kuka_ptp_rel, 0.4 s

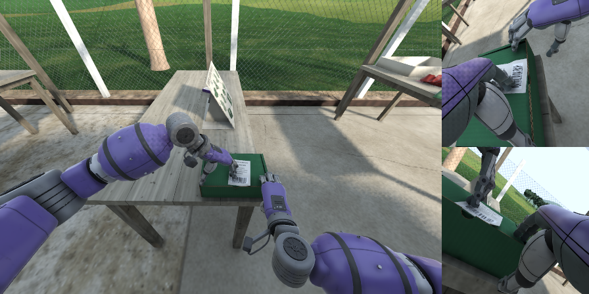R joints 57 51 -82 134 -38 -86 92, 437 -143 839, 58 -6 -81, 81 -8 59, 75, tips 15 2 124, 21 92 125, 4 93 125, -12 92 121. L joints 85 31 -63 103 71 -74 -5, 468 7 877, -11 8 -99, -35 93 12, 96, tips 15 12 123, 21 -104 125, 8 -98 126, -12 -106 122. Torso joints 405. Base. Head 0 43. Camera 177 0 1291, 73 0 -68, 0 -100 0

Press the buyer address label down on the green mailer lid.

R: PTP_REL {A1 -0.02, A2 0.07, A3 -0.01, A4 0.03, A5 -0.03, A6 0.03, A7 0.06}
R: GRIP(72.8)
R: SET_middle({middle_x 0.5, middle_y -0.9, middle_z 0.0})
L: PTP_REL {A1 2.97, A2 -5.50, A3 0.54, A4 -12.04, A5 1.81, A6 0.03, A7 -6.48}
L: SET_middle({middle_x -2.3, middle_y -4.6, middle_z -0.2})
